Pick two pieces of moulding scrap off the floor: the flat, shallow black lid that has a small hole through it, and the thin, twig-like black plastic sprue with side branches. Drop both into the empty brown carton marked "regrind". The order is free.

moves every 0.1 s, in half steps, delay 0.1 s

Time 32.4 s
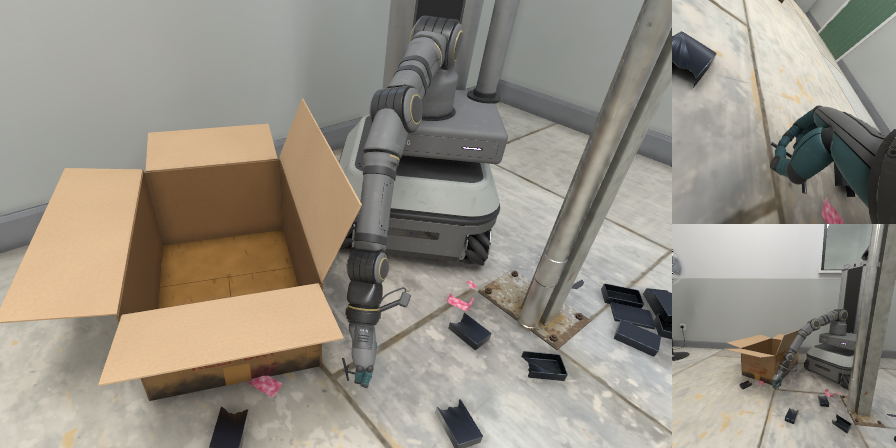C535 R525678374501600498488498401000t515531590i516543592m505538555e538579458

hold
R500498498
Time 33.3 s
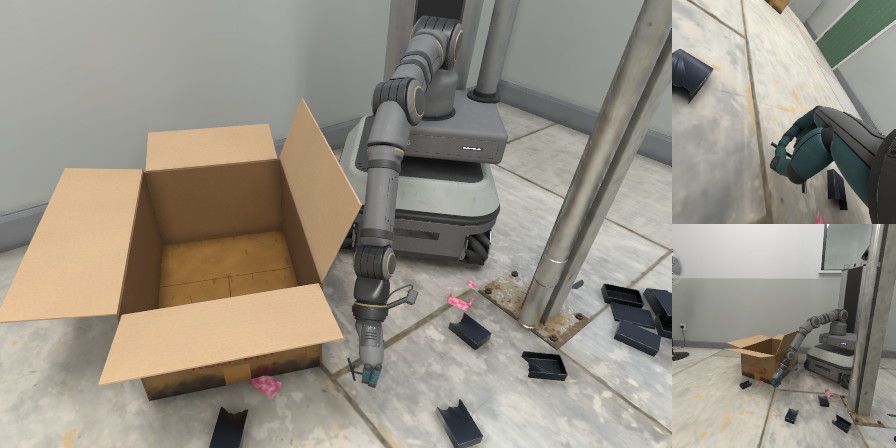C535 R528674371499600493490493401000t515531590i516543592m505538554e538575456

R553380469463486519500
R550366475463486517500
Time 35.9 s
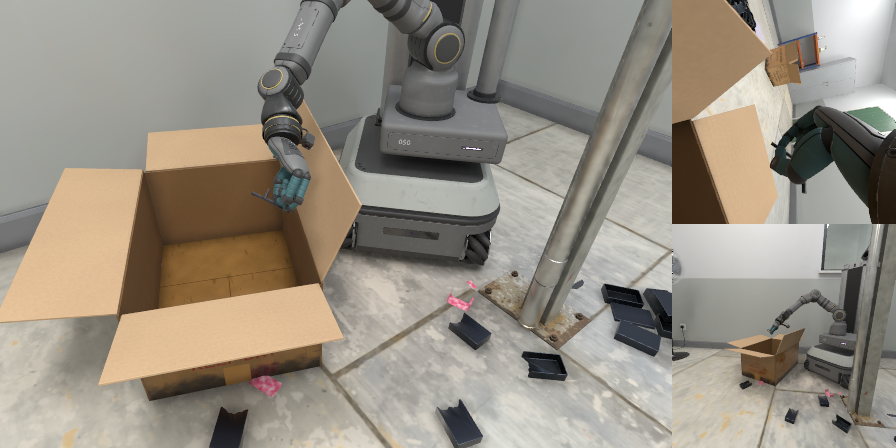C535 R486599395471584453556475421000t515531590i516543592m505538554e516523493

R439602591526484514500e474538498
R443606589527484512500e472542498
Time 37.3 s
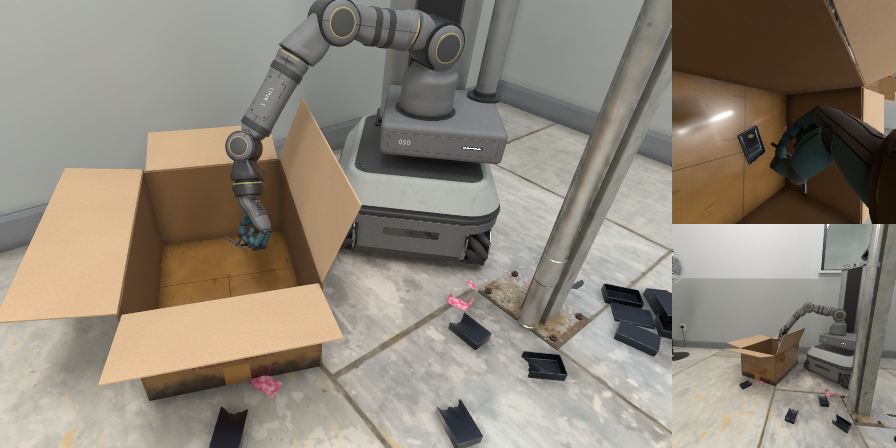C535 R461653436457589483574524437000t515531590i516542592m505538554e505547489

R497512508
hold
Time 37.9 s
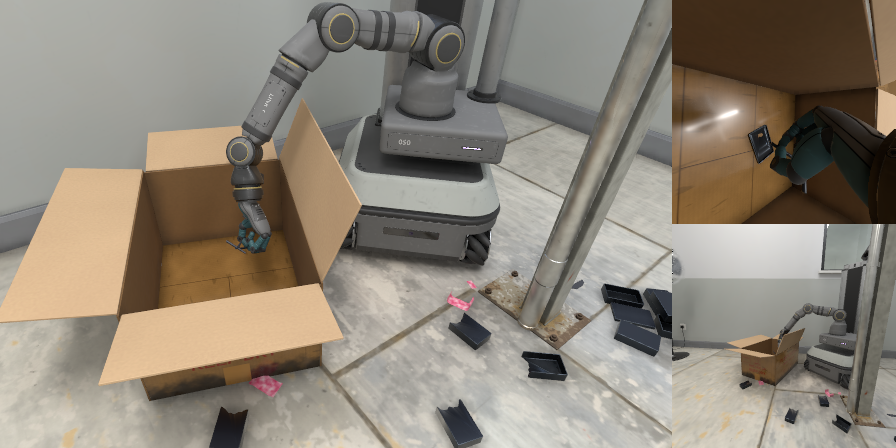C535 R460656438455588485574527438000t515531590i516542592m505538554e505549489

Rt500503499i501497498
Rt500501499i500499499
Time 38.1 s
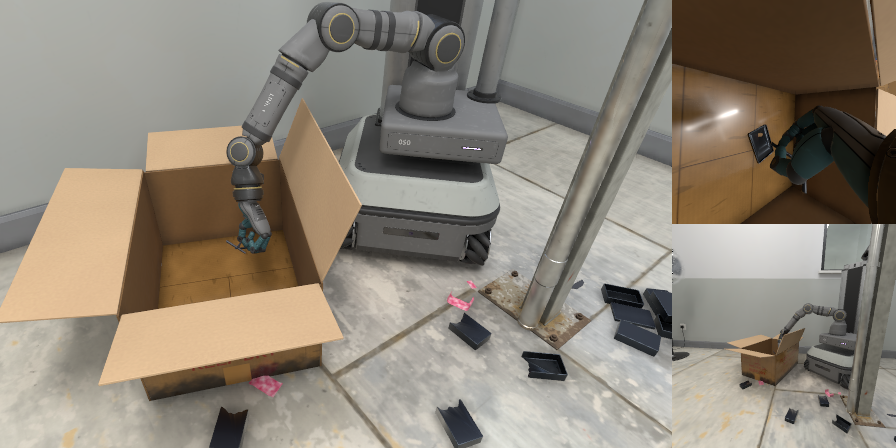C535 R460656438455588485574527438000t515531590i516542592m505538554e505549489

Rt500499500i500501500
hold
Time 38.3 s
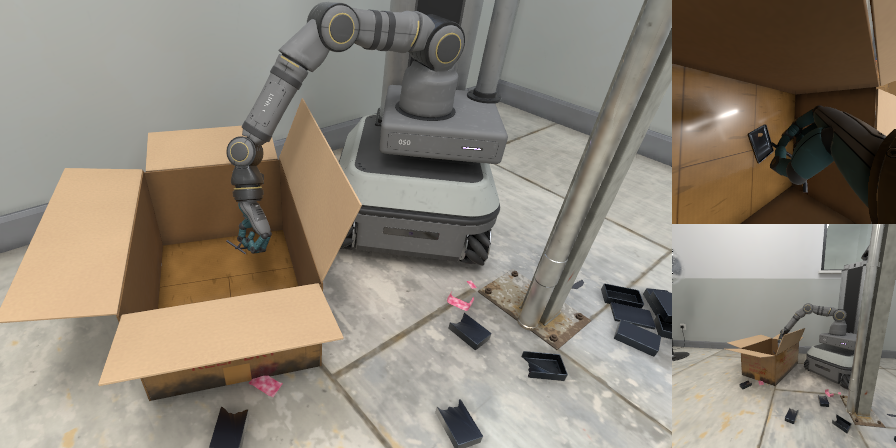C535 R460656438455588485574527438000t514531590i516543591m505538554e505549489

Rt500497500i500502500
Rt500496500i499506500m500500501
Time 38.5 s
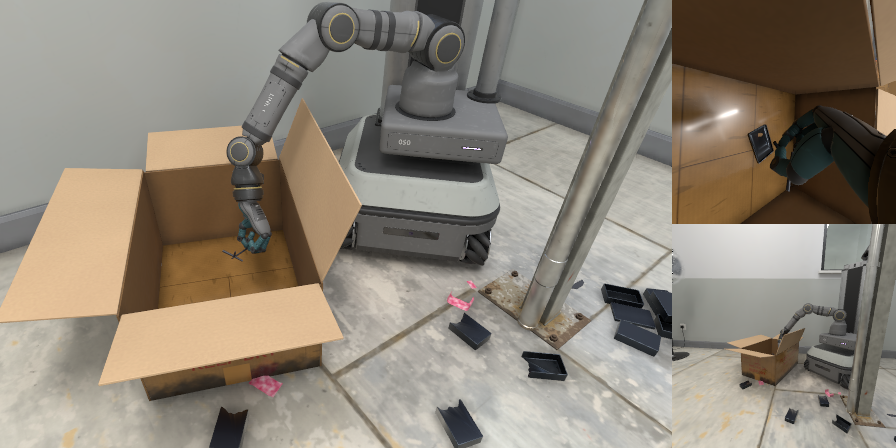C535 R460656438455588485574527438000t514531590i516543591m505538554e505549489

Rt500491501i499512500m500499504
Rt499487501i498516500m500500505
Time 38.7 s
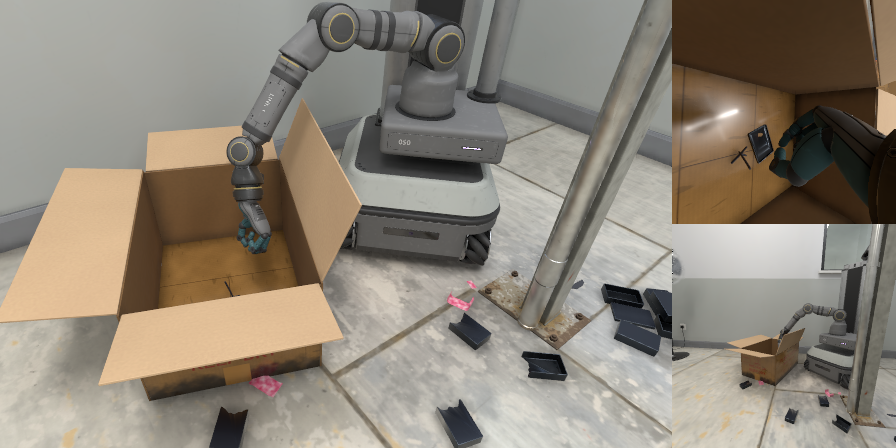C535 R460656438455588485574527438001t514528590i516546591m505538555e505549489

Rt499490501m500500505
Rm500500504
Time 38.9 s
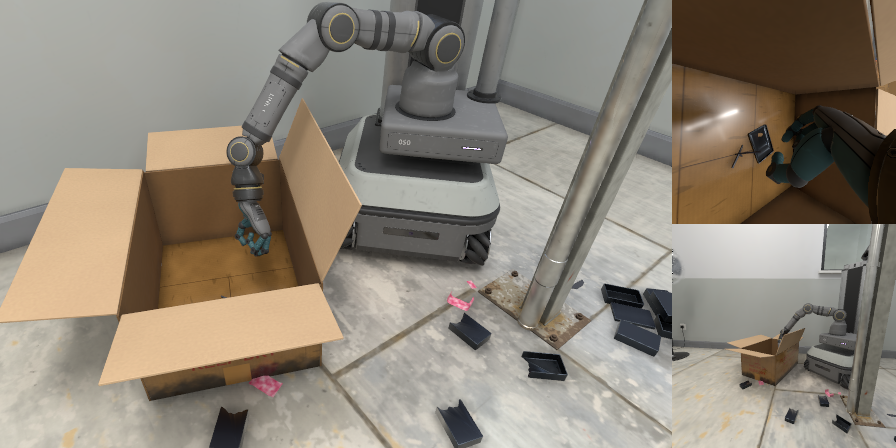C535 R460656438455588485574527438014t514521591i515556592m505537558e505549489

Rt500499499m500499503
hold
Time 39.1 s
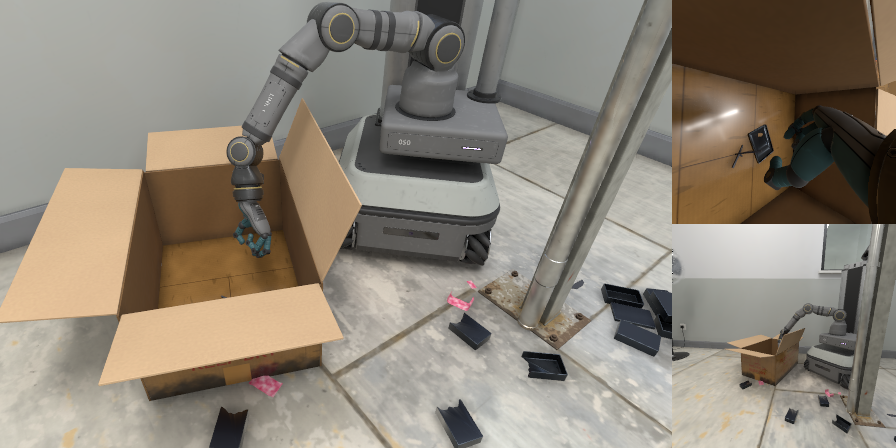C535 R460656438455588485574527438018t514518591i514561591m505536562e505549489

R500498500t500499499i499502500m500500501
R503482506t500495500i499505500
R506464515t500498500i500502500
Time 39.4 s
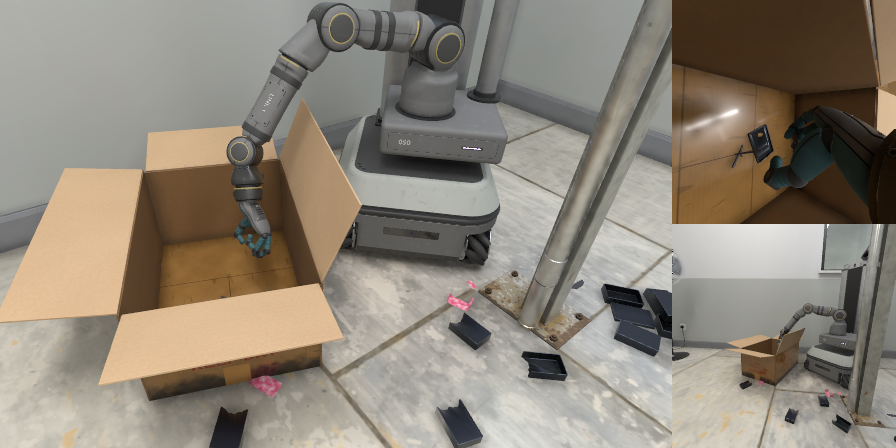C535 R460656438455588485574527438020t514517590i514562591m505537562e505549489

R511436526t498494500i499506500
R517414537t500498500i500502500
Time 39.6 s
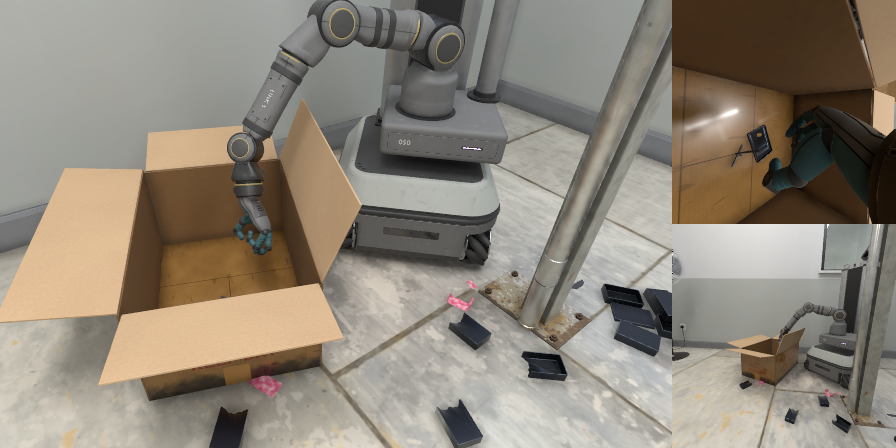C535 R461653439455588485574527438023t514515591i514564591m505537562e505547489

R522392545t499493502i499507502
R527380554t500496502i499503501
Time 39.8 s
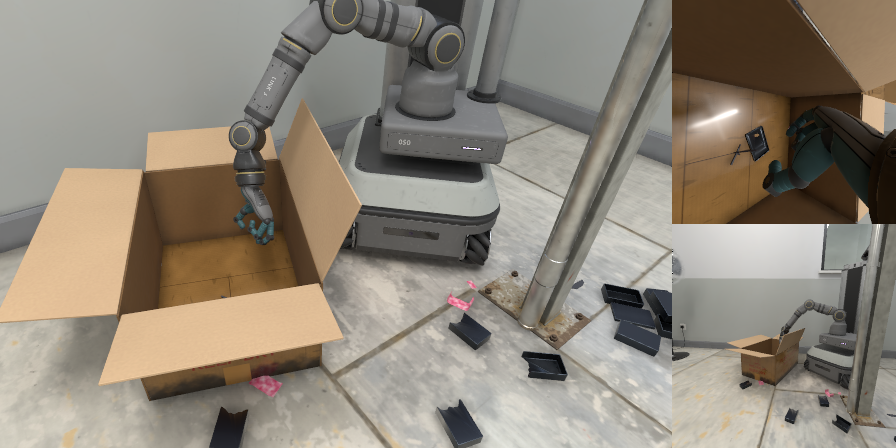C535 R462644443454588484574527438027t513512591i513567592m505537562e507537492

R533374557t500493504i500507504
R534374559t500495504
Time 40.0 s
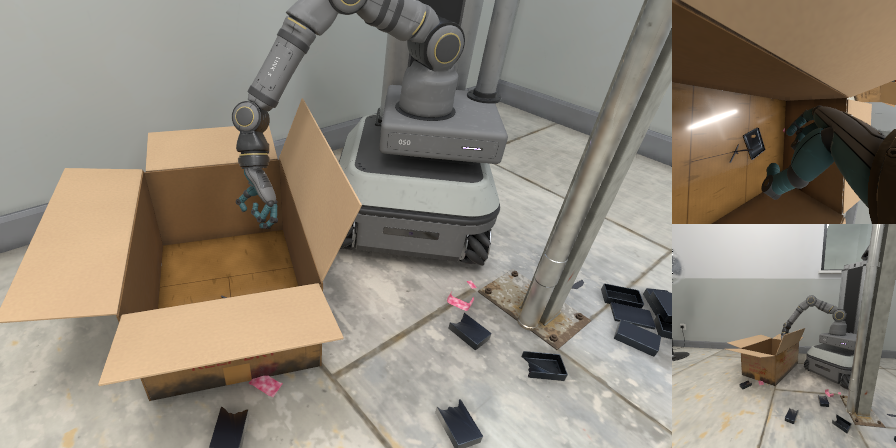C535 R464637446454588484574527438032t513509592i513570593m505537562e509532494

R537382557t500493507i500508509
R533392553t500491509i500511510
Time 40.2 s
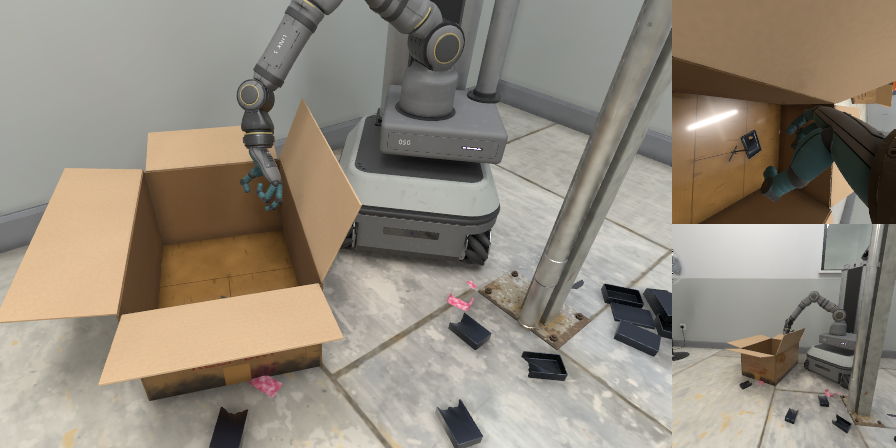C535 R467628451454588484574527438037t513506595i513574596m505537562e513524497

R530410546t501487508i500511508
R525426538
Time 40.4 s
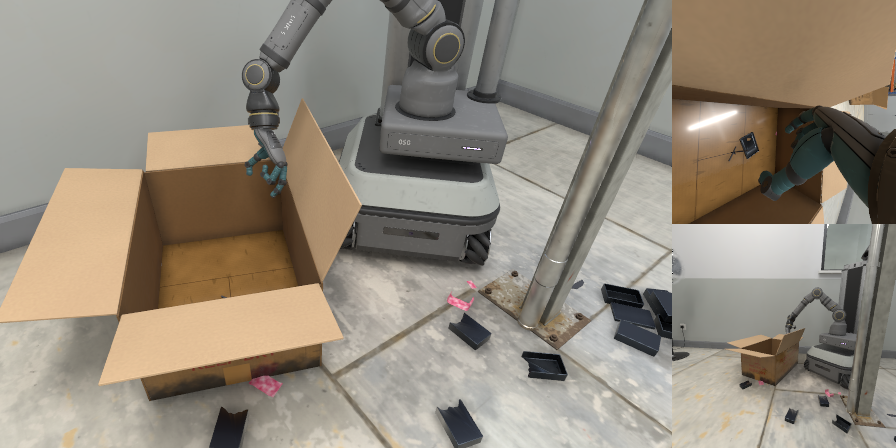C535 R470618456454588484574527438051t513498603i512584604m505537562e521514501

R520444529t500494501i500504500e537462523
R513458520t499497499
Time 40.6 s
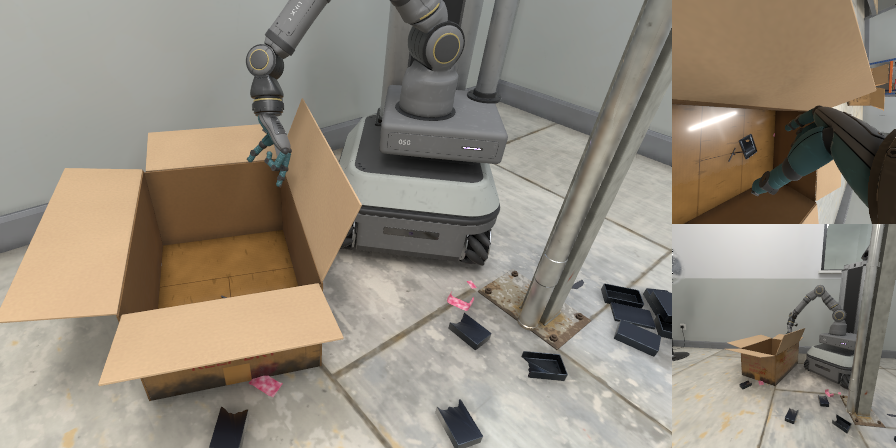C535 R471613458454588484574527438058t513492604i513587605m505537562e524510502

R509474511
hold
